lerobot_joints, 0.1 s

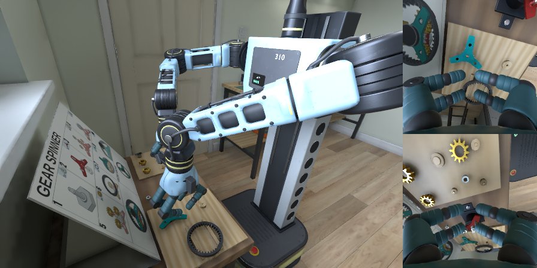R joints 84 33 -102 98 84 -62 -97, 471 -53 48, 6 22 -97, -96 29 1, 15, tips 19 -15 109, 19 16 109, -19 16 109, -19 -15 109. L joints 100 31 -122 85 101 -64 63, 528 164 62, 3 0 -100, -97 -23 -3, 12, tips 19 15 108, 19 -14 108, -19 -15 107, -19 14 107. Torso joints 600. Base. Camera 651 480 449, -44 -77 -46, -88 48 3
{"right_j1.pos": 83.6, "right_j2.pos": 32.5, "right_j3.pos": -102.2, "right_j4.pos": 97.9, "right_j5.pos": 84.1, "right_j6.pos": -62.1, "right_j7.pos": -96.6, "right_grip.pos": 14, "right_thumb_x.pos": 18.6, "right_thumb_y.pos": -15.2, "right_thumb_z.pos": 108.6, "right_index_x.pos": 18.6, "right_index_y.pos": 16.2, "right_index_z.pos": 109.3, "right_middle_x.pos": -18.6, "right_middle_y.pos": 15.5, "right_middle_z.pos": 108.9, "right_ring_x.pos": -18.6, "right_ring_y.pos": -15.3, "right_ring_z.pos": 108.8, "left_j1.pos": 100.3, "left_j2.pos": 30.9, "left_j3.pos": -121.6, "left_j4.pos": 85.3, "left_j5.pos": 100.6, "left_j6.pos": -63.8, "left_j7.pos": 63.2, "left_grip.pos": 11, "left_thumb_x.pos": 18.5, "left_thumb_y.pos": 14.6, "left_thumb_z.pos": 107.9, "left_index_x.pos": 18.6, "left_index_y.pos": -13.8, "left_index_z.pos": 107.6, "left_middle_x.pos": -18.6, "left_middle_y.pos": -14.6, "left_middle_z.pos": 107.4, "left_ring_x.pos": -18.6, "left_ring_y.pos": 14.4, "left_ring_z.pos": 107.5, "t1.pos": 600.1, "forward.pos": 0.0, "left.pos": 0.0, "turn_left.pos": 0.0}

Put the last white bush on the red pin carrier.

{"right_j1.pos": 81.3, "right_j2.pos": 38.2, "right_j3.pos": -103.7, "right_j4.pos": 100.2, "right_j5.pos": 81.4, "right_j6.pos": -57.8, "right_j7.pos": -96.3, "right_grip.pos": 13, "right_thumb_x.pos": 18.6, "right_thumb_y.pos": -15.1, "right_thumb_z.pos": 108.6, "right_index_x.pos": 18.6, "right_index_y.pos": 16.7, "right_index_z.pos": 108.9, "right_middle_x.pos": -18.6, "right_middle_y.pos": 15.3, "right_middle_z.pos": 108.8, "right_ring_x.pos": -18.6, "right_ring_y.pos": -15.3, "right_ring_z.pos": 108.9, "left_j1.pos": 97.4, "left_j2.pos": 20.0, "left_j3.pos": -121.4, "left_j4.pos": 76.6, "left_j5.pos": 103.4, "left_j6.pos": -63.4, "left_j7.pos": 95.6, "left_grip.pos": 14, "left_thumb_x.pos": 18.5, "left_thumb_y.pos": 15.7, "left_thumb_z.pos": 108.8, "left_index_x.pos": 18.6, "left_index_y.pos": -15.9, "left_index_z.pos": 109.4, "left_middle_x.pos": -18.6, "left_middle_y.pos": -15.5, "left_middle_z.pos": 109.2, "left_ring_x.pos": -18.6, "left_ring_y.pos": 15.3, "left_ring_z.pos": 109.3, "t1.pos": 602.8, "forward.pos": 0.0, "left.pos": 0.1, "turn_left.pos": 0.0}
